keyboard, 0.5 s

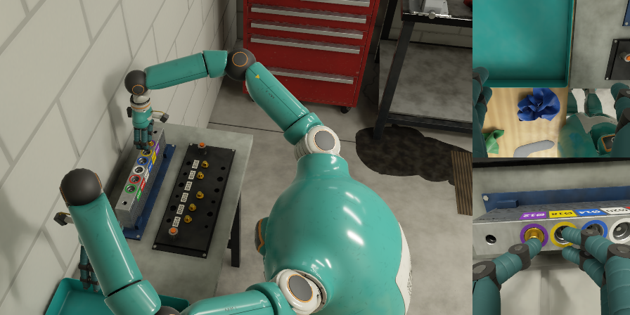R -291 1176 1128, -1 100 -4, -19 -4 -98, 21, tips 0 -19 145, 12 19 146, -12 19 146. L -291 969 589, 0 100 0, 24 0 97, 126, tips 0 75 145, 12 -74 147, -12 -74 147. Base. Camera 1305, 0 74 67, 100 1 0

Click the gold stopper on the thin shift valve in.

R> a1 f11 w1 thumb 0 1 0
